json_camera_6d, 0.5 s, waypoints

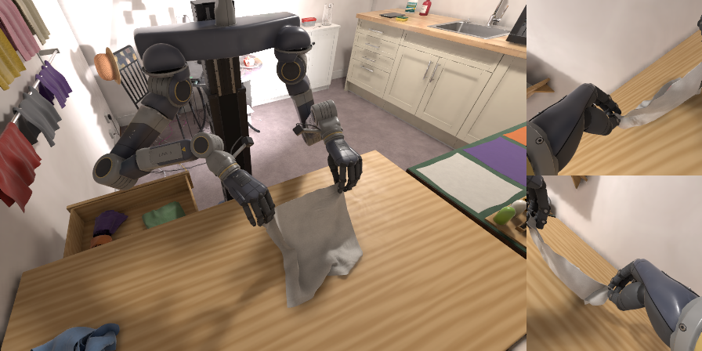R 7 104 639, 35 84 40, 60 13 -79, 0, tips 16 43 122, 21 56 125, 4 54 124, -13 52 122, -28 53 109. L 224 35 712, 9 95 29, -28 -26 93, 0, tips 14 -43 123, 21 -55 125, 4 -54 124, -13 -50 122, -28 -52 110. Base. Camera 1449, -3 -74 -67
{"right": {"position": [0.007, 0.104, 0.639], "rotation": [0.718, -0.521, 0.461, 0.599, 0.126, -0.791], "gripper": 0.000, "thumb": [0.016, 0.043, 0.122], "index": [0.021, 0.056, 0.125], "middle": [0.004, 0.054, 0.124], "ring": [-0.013, 0.052, 0.122], "little": [-0.028, 0.053, 0.109]}, "left": {"position": [0.224, 0.035, 0.712], "rotation": [-0.956, 0.167, -0.239, -0.277, -0.259, 0.925], "gripper": 0.000, "thumb": [0.014, -0.043, 0.123], "index": [0.021, -0.055, 0.125], "middle": [0.004, -0.054, 0.124], "ring": [-0.013, -0.050, 0.122], "little": [-0.028, -0.052, 0.110]}, "base": [0.000, 0.000, 0.000]}

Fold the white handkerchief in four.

{"right": {"position": [-0.008, 0.100, 0.689], "rotation": [0.761, -0.487, 0.428, 0.573, 0.196, -0.796], "gripper": 0.000, "thumb": [0.016, 0.049, 0.121], "index": [0.020, 0.051, 0.124], "middle": [0.004, 0.055, 0.124], "ring": [-0.013, 0.052, 0.122], "little": [-0.028, 0.053, 0.109]}, "left": {"position": [0.208, 0.031, 0.762], "rotation": [-0.954, 0.185, -0.237, -0.285, -0.305, 0.909], "gripper": 0.000, "thumb": [0.016, -0.048, 0.121], "index": [0.020, -0.050, 0.123], "middle": [0.004, -0.054, 0.124], "ring": [-0.013, -0.051, 0.122], "little": [-0.028, -0.052, 0.110]}, "base": [0.000, 0.000, 0.000]}
